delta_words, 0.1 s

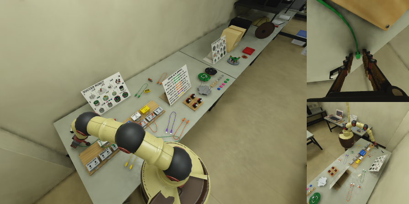R -677 1057 340, -60 80 1, -25 -18 -95, 31. Base. Camera 1083, 1 79 61, 100 -1 0

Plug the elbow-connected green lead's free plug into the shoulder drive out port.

R left 4 down 3 away 1 tipaway 0
